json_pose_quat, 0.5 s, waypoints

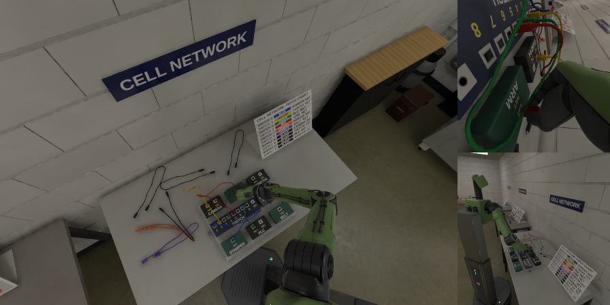R 315 -461 915, 57 -44 -69, 68 73 10, 0, tips 12 37 123, 16 59 126, 6 45 62, -10 43 56. Base. Camera 292 -127 2116, 9 -41 -91, -97 -26 2
{"arm": {"position": [0.315, -0.461, 0.915], "rotation": [0.380, 0.357, 0.847, -0.101], "gripper": 0.000, "thumb": [0.012, 0.037, 0.123], "index": [0.016, 0.059, 0.126], "middle": [0.006, 0.045, 0.062], "ring": [-0.010, 0.043, 0.056]}, "base": [0.000, 0.000, 0.000]}

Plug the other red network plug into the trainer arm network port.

{"arm": {"position": [0.308, -0.464, 0.904], "rotation": [0.378, 0.366, 0.843, -0.107], "thumb": [0.019, 0.069, 0.108], "index": [0.023, 0.023, 0.107], "middle": [0.006, 0.045, 0.063]}}
